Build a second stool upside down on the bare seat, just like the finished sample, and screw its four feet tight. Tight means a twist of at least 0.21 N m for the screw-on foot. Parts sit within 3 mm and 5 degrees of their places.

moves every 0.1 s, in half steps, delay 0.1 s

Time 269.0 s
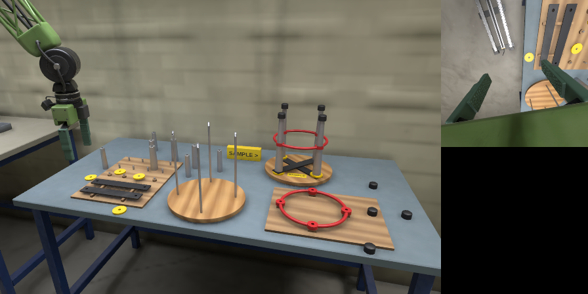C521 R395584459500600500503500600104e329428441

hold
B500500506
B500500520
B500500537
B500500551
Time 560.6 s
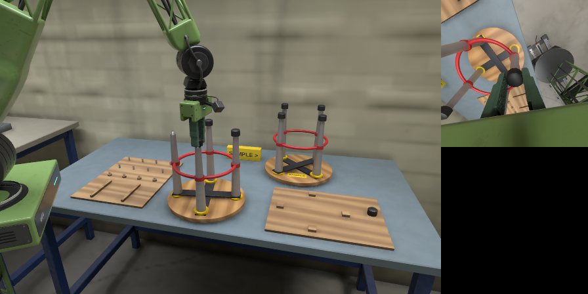C521 R484584462500600500454500411029e430420444

R498500501500580500500
R499500502500580500500
R501500502500578500500
R501500502500578500500
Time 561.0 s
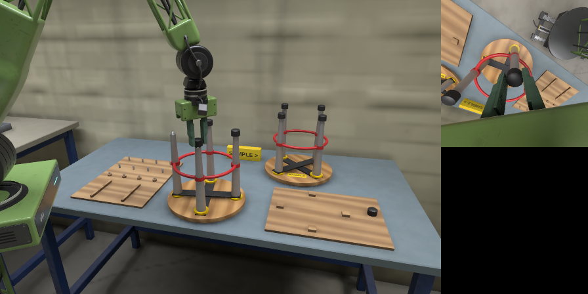C521 R484584462500600500411500454029e430420444

R501500502500578500500
R501500502500578500500
R501500502500578500500
R501500502500578500500
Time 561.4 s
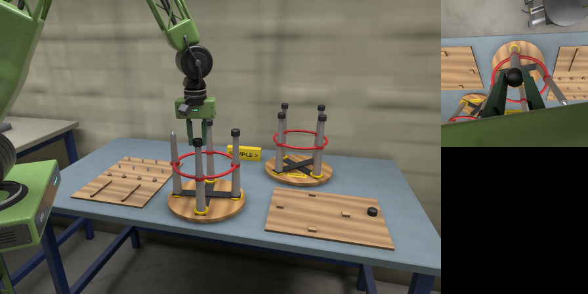C521 R484584462500600500401500513029e430420444

R501500502500578500500
R501500504500578500500
R501500504500580500500
R501500504500580500500
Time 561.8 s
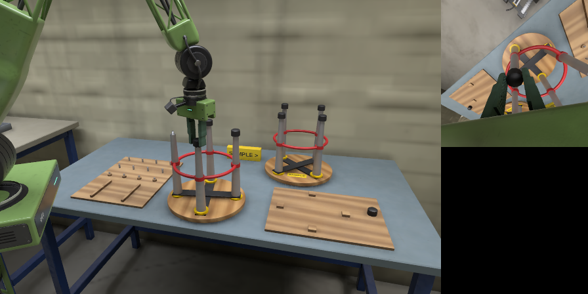C521 R483584462500600500426500567029e429420444

R502500501500578500500
R502500501500578500500
R503500503500578500500
R503500503500578500500
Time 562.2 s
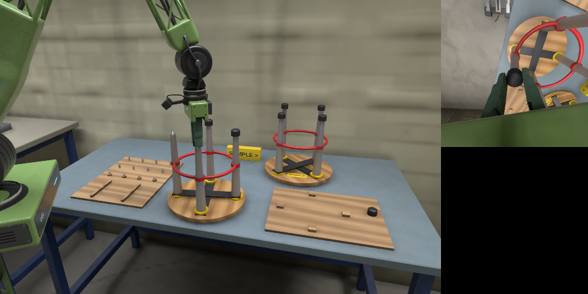C521 R483584462500600500478500598029e429420444

R502500501500578500500
R502500501500578500500
R502500501500578500500
R502500501500580500500
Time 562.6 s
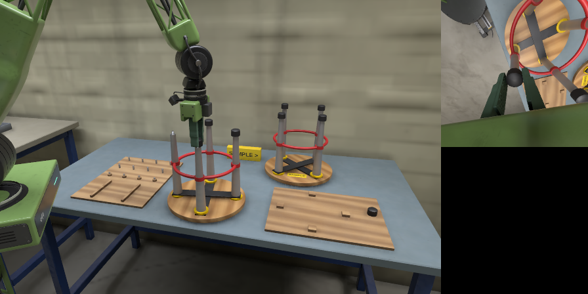C521 R483584462500600500538500593029e430420444

R502500501500580500500
R502500501500578500500
R502500499500578500500
R502500499500578500500
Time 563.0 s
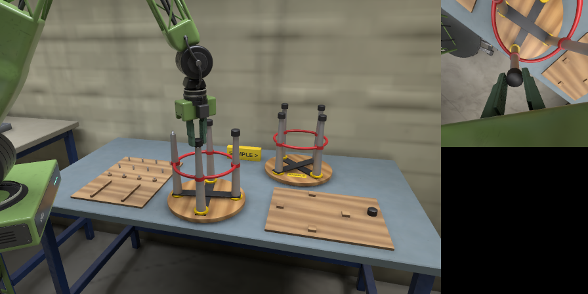C521 R484584462500600500584500554029e430420444

R502500499500578500500
R502500499500578500500
R502500499500578500500
R502500499500580500500
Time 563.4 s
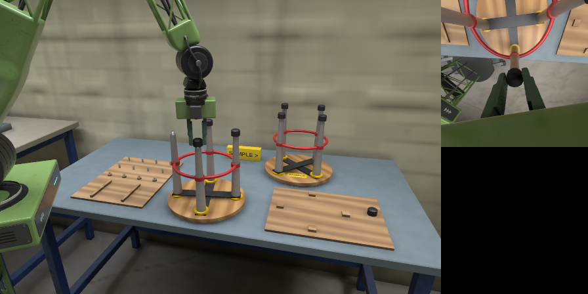C521 R484584462500600500599500489029e430420444

R502500499500580500500
R502500499500578500500
R502500499500578500500
R501500498500574500514
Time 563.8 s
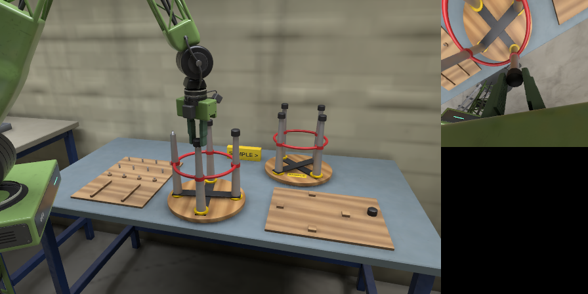C521 R484584462500600500580500440029e430420444

R500500500500548500510
R500500500
hold
R500500500500496500500
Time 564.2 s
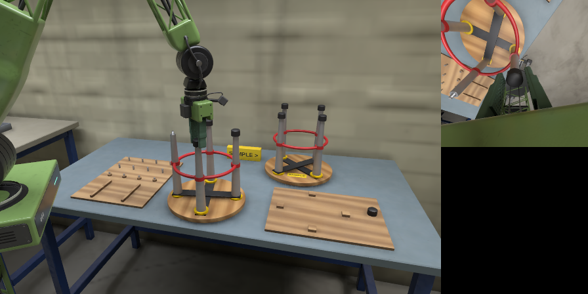C521 R484584462500600500553500415039e430420444

R500500500500470500500
R500500500500438500500
R500500500500424500500
R498500501500422500500
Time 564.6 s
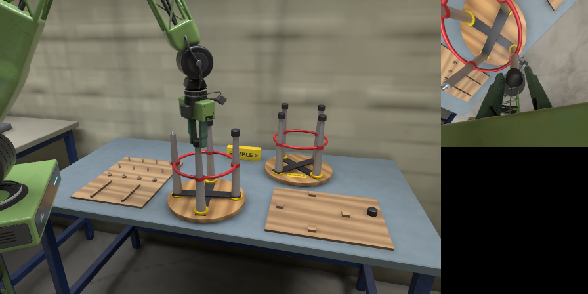C521 R484584462500600500572500430039e430420444

R498500501500422500500
R500500500500422500500
R500500500500422500500
R500500500500422500500
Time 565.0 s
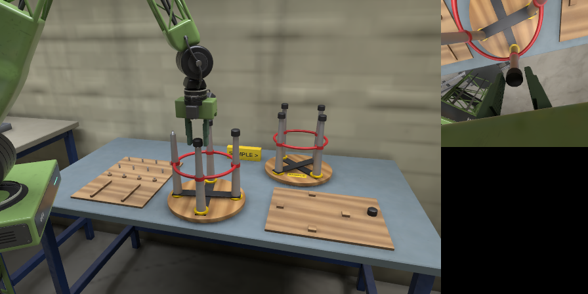C521 R484584462500600500599500484039e430420444

R500500500500420500500
R500500500500420500500
R500500500500422500500
R498500501500422500500
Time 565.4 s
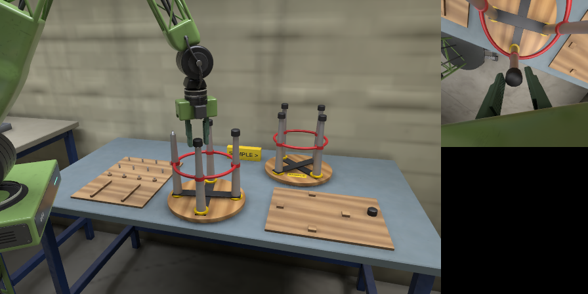C521 R484584462500600500586500550039e430420444

R498500501500422500500
R500500500500422500500
R500500500500422500500
R500500500500422500500
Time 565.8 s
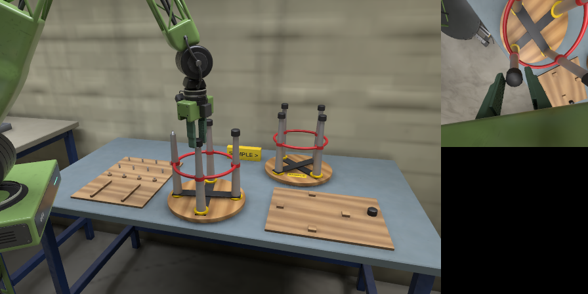C521 R484584462500600500542500591039e430420444

R500500500500422500500
R500500500500422500500
R499500498500422500500
R499500498500422500500
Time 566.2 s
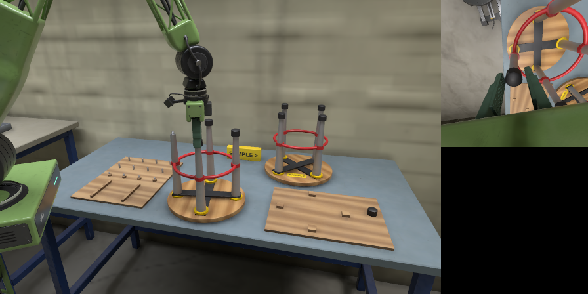C521 R484584462500600500491500600039e430420444

R500500500500422500500
R500500500500422500500
R500500500500422500500
R500500500500422500500
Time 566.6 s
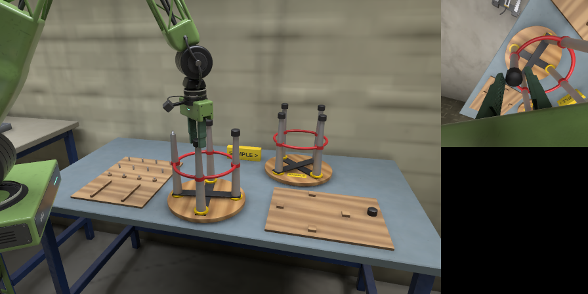C521 R484584462500600500435500576039e430420444

R500500500500420500500
R502500499500420500500
R502500499500422500500
R500500500500422500500
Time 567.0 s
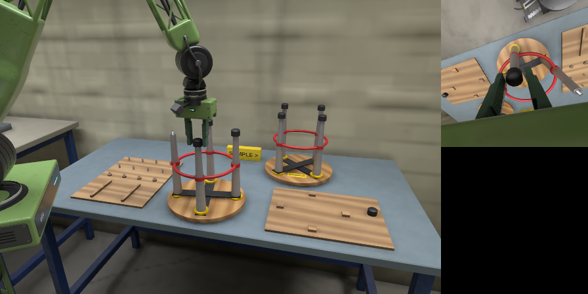C521 R484584462500600500402500518039e430420444

R500500500500422500500
R500500500500422500500
R500500500500422500500
R500500500500422500500
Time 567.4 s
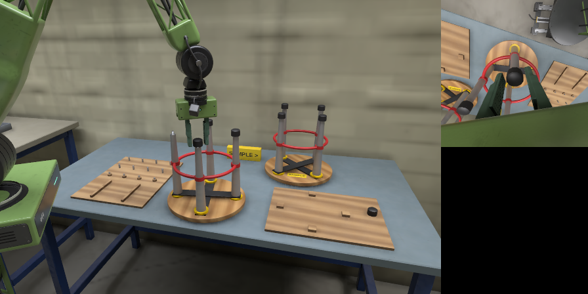C521 R484584462500600500406500465039e430420444

R500500500500422500500
R500500500500422500500
R500500500500422500500
R502500499500422500500
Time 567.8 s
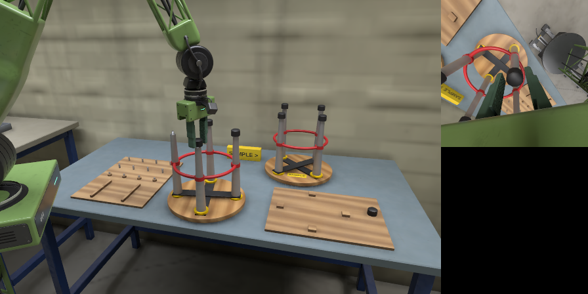C521 R484584462500600500443500418039e430420444

R502500499500422500500
R500500500500428500500
R498500501500458500500
R500500500
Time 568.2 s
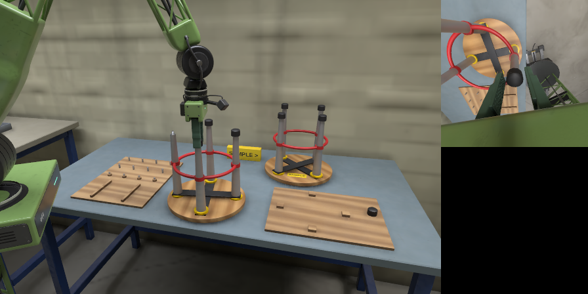C521 R484584462500600500502500400039e430420444

hold
hold
R500500500500500500485
hold
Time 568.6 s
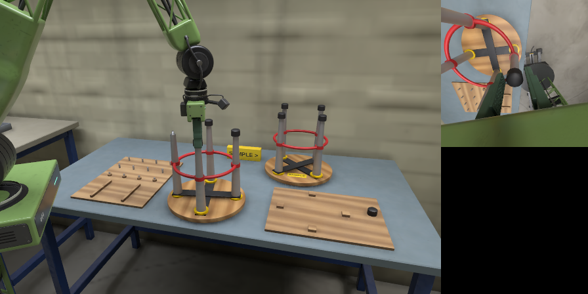C521 R484584462500600500503500400039e430420444

hold
hold
hold
R500500500500500500492
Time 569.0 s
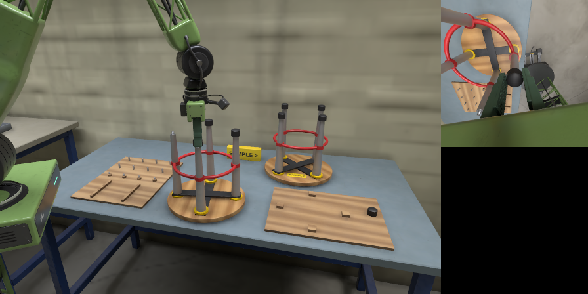C521 R484584462500600500503500400029e430420444

R500500500500508500500
R500500500500538500500
R500500500500566500500
R500500500500576500500
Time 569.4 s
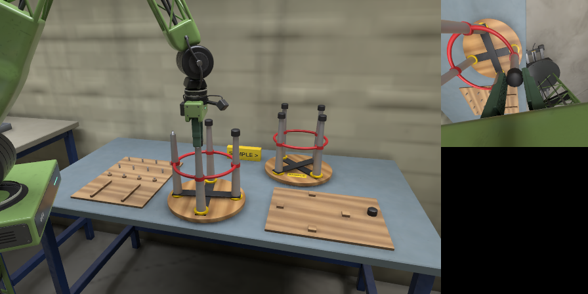C521 R484584462500600500483500401029e430420444

R500500500500578500500
R500500500500578500500
R498500501500578500500
R498500501500578500500
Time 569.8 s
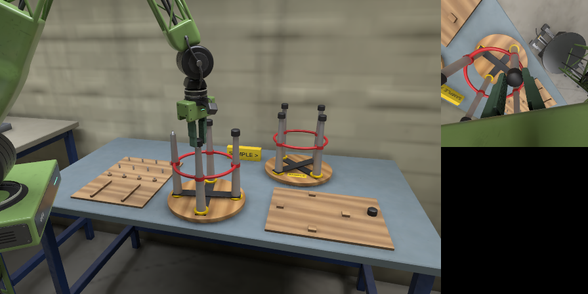C521 R484584462500600500430500428029e430420444

R501500502500580500500
R501500502500580500500
R501500502500578500500
R501500502500578500500
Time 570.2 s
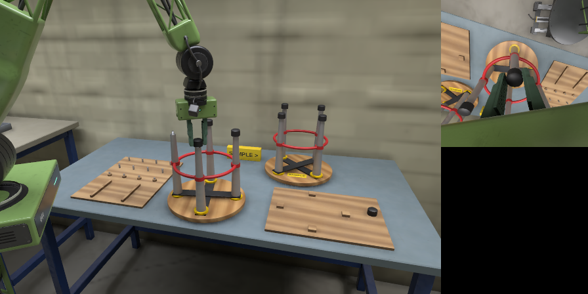C521 R484584462500600500401500489029e430420444

R501500502500578500500
R501500502500578500500
R501500502500578500500
R501500502500578500500
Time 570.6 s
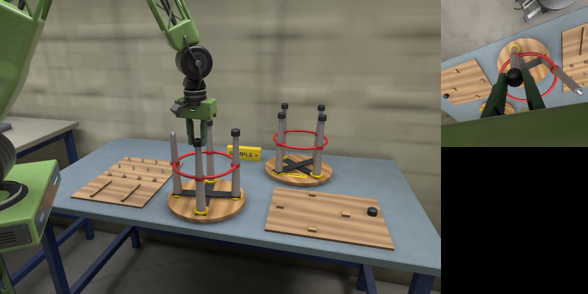C521 R484584462500600500412500548029e430420444

R501500504500578500500
R501500504500578500500
R501500502500580500500
R502500501500580500500
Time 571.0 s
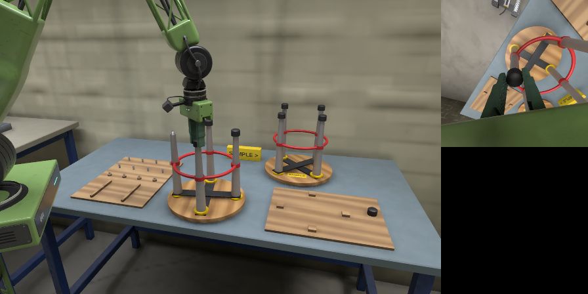C521 R483584462500600500455500590029e430420444

R502500501500578500500
R502500501500578500500
R502500501498578501500
R502500501498578501500
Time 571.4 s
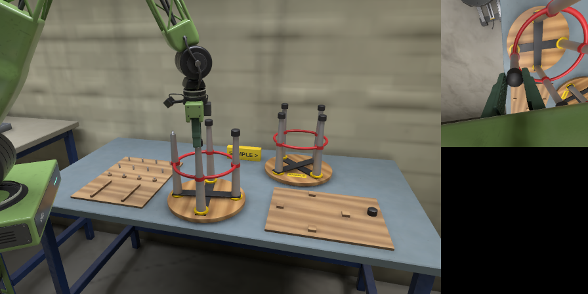C521 R483584462500600500507500600029e430420444

R502500501500578500500
R502500501500578500500
R502500501500578500500
R502500501500580500500
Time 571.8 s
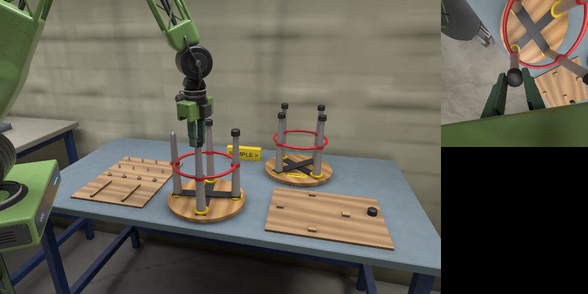C521 R483584462500600500563500578029e430420444

R502500499500580500500
R502500499500578500500
R502500499500578500500
R502500499500578500500
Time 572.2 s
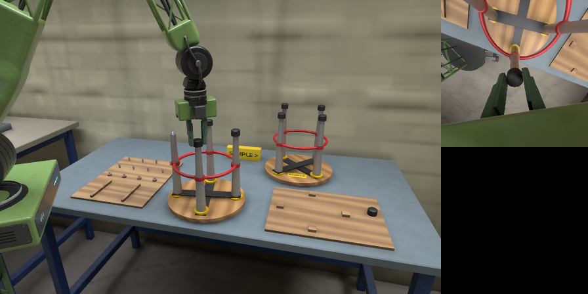C521 R484584462500600500596500528029e430420444

R502500499498578501500
R502500499498578501500
R502500499500578500500
R502500499500578500500
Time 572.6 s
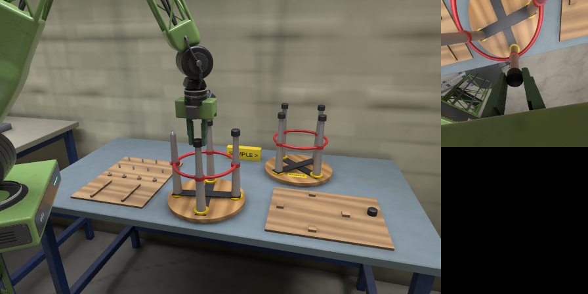C521 R484584462500600500592500461029e430420444

R502500499500580500500
R502500499500580500500
R500500500500566500515
R500500500500534500509
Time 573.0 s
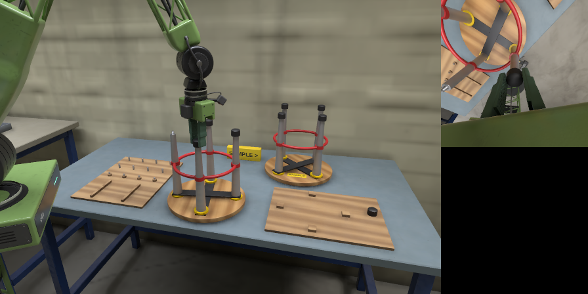C521 R484584462500600500556500417031e430420444

hold
hold
R500500500500488500500
R500500500500456500500
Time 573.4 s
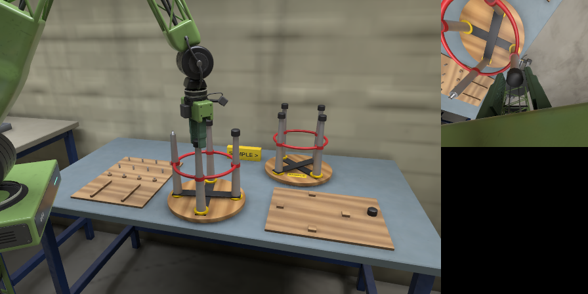C521 R484584462500600500556500417038e430420444

R500500500500430500500
R500500500500422500500
R500500500500422500500
R500500500500422500500
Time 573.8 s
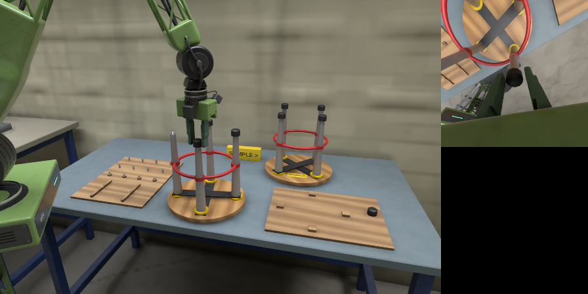C521 R484584462500600500589500454038e430420444

R500500500500422500500
R498500501500422500500
R498500501500422500500
R500500500500422500500
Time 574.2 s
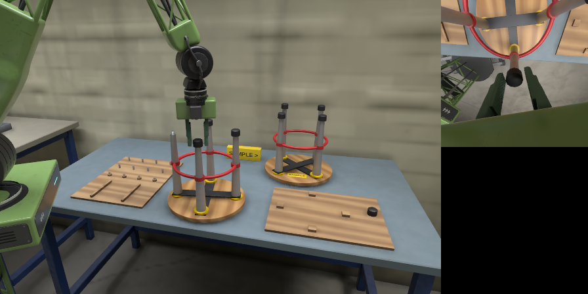C521 R484584462500600500598500520038e430420445

R500500500500420500500
R500500500500420500500
R500500500501422502500
R500500500501422502500
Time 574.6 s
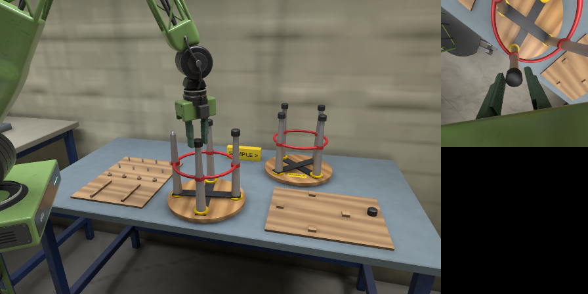C521 R484584462500600500569500573038e430420444

R500500500500422500500
R499500498500422500500
R499500498500422500500
R500500500500422500500
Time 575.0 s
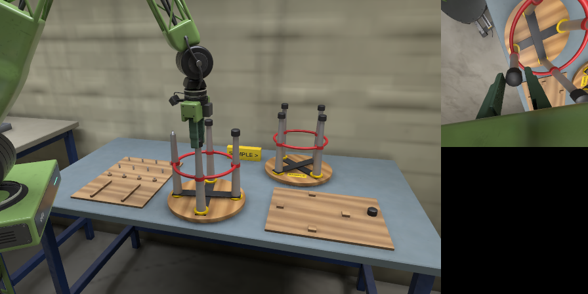C521 R484584462500600500522500597038e430420444

R498500501500422500500
R500500500500422500500
R500500500500422500500
R500500500500422500500
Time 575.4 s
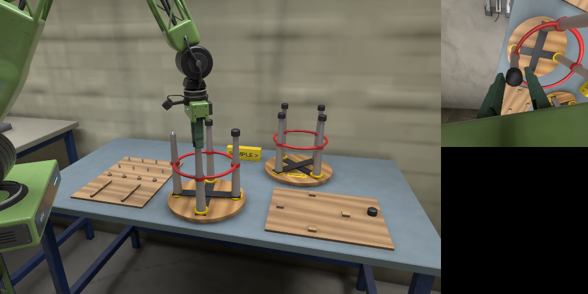C521 R484584462500600500456500590038e430420444

R500500500500422500500
R500500500500422500500
R500500500500422500500
R501500498500420500500
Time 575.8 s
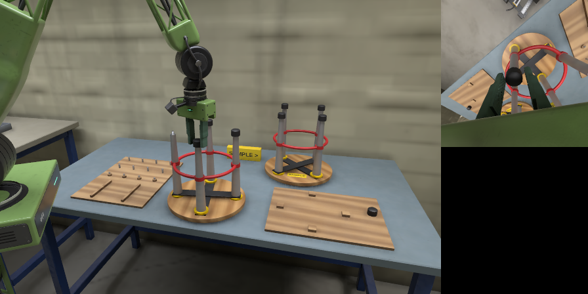C521 R484584462500600500416500555038e430420444

R501500498500420500500
R500500500500422500500
R501500502500422500500
R500500500500422500500
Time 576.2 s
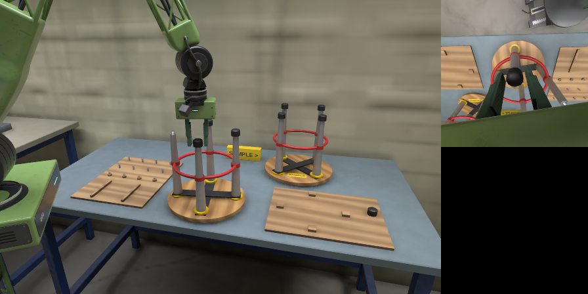C521 R484584462500600500401500489038e430420444

R500500500500422500500
R500500500500422500500
R500500500500422500500
R500500500500422500500
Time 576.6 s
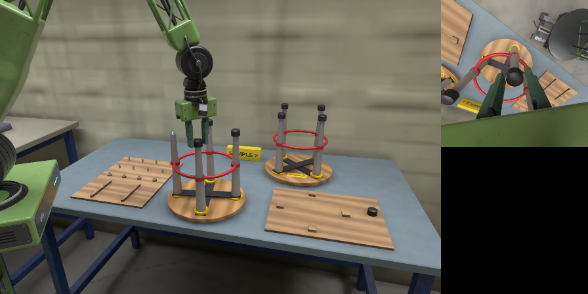C521 R484584462500600500420500440038e430420444

R500500500500422500500
R502500499500422500500
R502500499500422500500
R500500500500422500500
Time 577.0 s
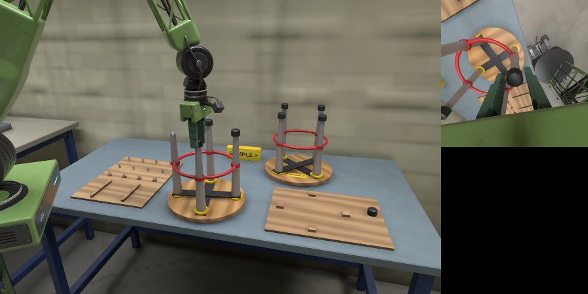C521 R484584462500600500468500405038e430420444

R499500502500440500500
R500500500500472500500
hold
R500500500
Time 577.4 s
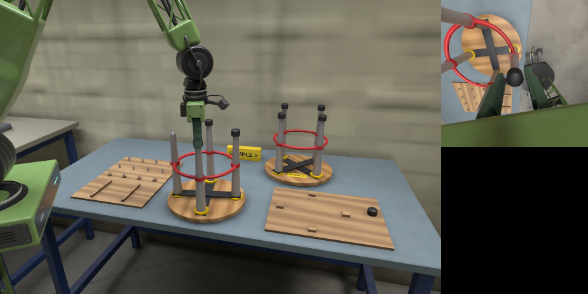C521 R484584462500600500503500400038e430420444

R501500502500500500500
R500500500500500500486
hold
hold
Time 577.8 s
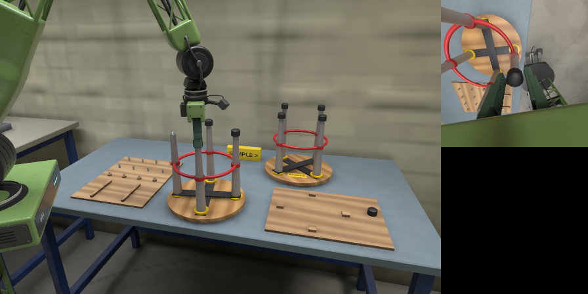C521 R484584462500600500503500400032e430420444

hold
R500500500500500500492
hold
R500500500500518500500
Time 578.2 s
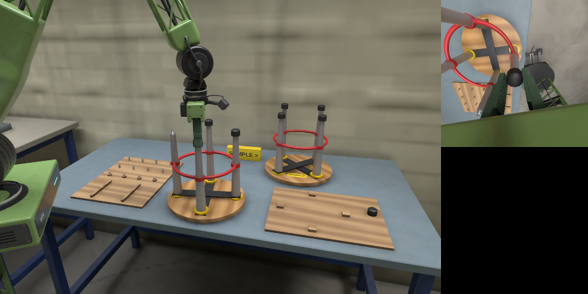C521 R484584462500600500503500400029e430420444

R500500500500550500500
R500500500500572500500
R500500500500578500500
R500500500500578500500
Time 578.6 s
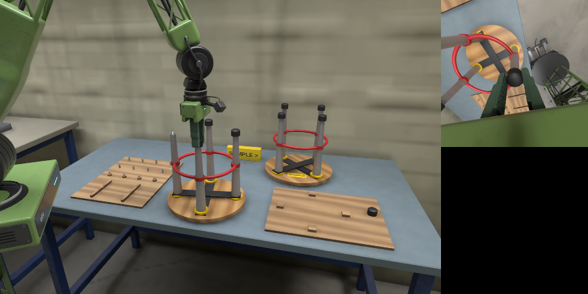C521 R484584462500600500456500410029e430420444

R500500500500578500500
R500500500500580500500
R500500500500580500500
R501500502500578500500
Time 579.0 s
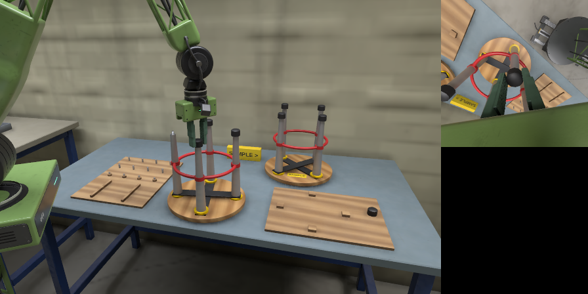C521 R484584462500600500416500445029e430420444

R501500502500578500500
R501500502500578500500
R501500502500578500500
R501500502500578500500
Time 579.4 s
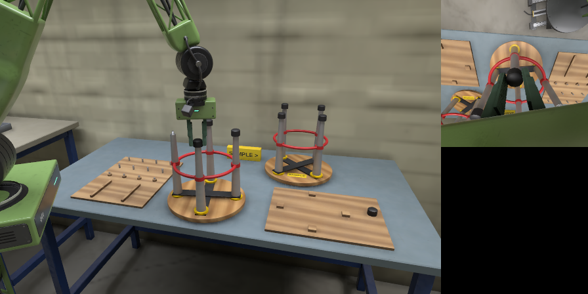C521 R484584462500600500400500502029e430420444

R501500502500578500500
R501500502500578500500
R501500502500580500500
R501500502500580500500
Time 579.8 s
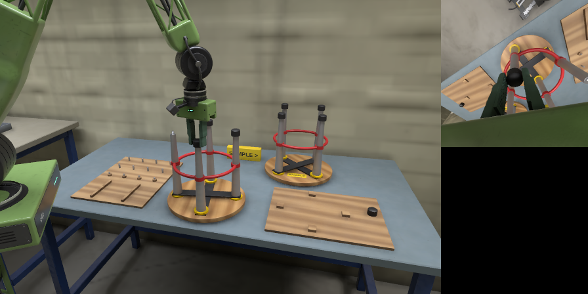C521 R484584462500600500424500565029e430420444

R501500502500578500500
R501500502500578500500
R501500502500578500500
R502500501500578500500
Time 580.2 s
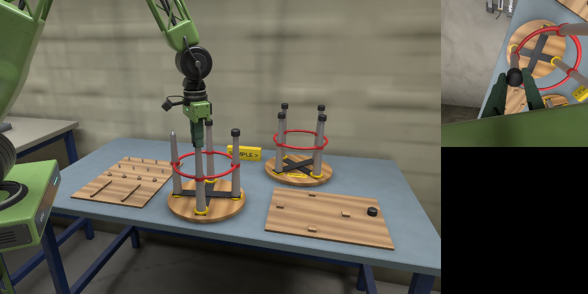C521 R483584462500600500475500597029e430420444

R502500501500578500500
R502500501498578501500
R502500501498578501500
R502500501500580500500
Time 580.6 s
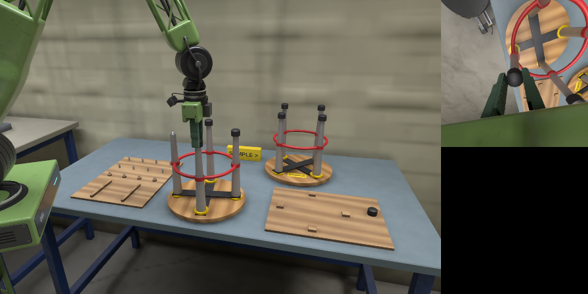C521 R483584462500600500528500596029e430420444

R502500501500580500500
R502500501500578500500
R502500501500578500500
R502500501500578500500
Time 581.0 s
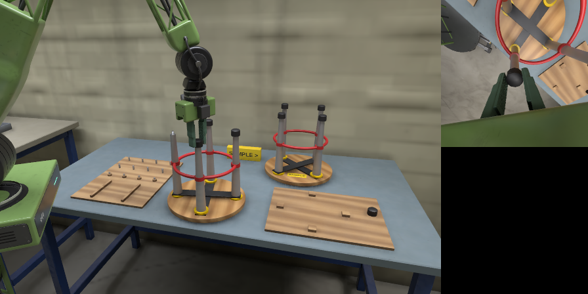C521 R484584462500600500578500563029e430420444

R502500499500578500500
R502500499500578500500
R502500499500578500500
R502500499500580500500
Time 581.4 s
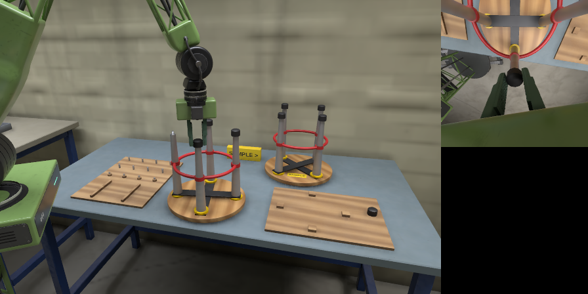C521 R484584462500600500600500507029e430420444

R502500499500580500500
R502500499500578500500
R502500499500578500500
R502500499500578500500
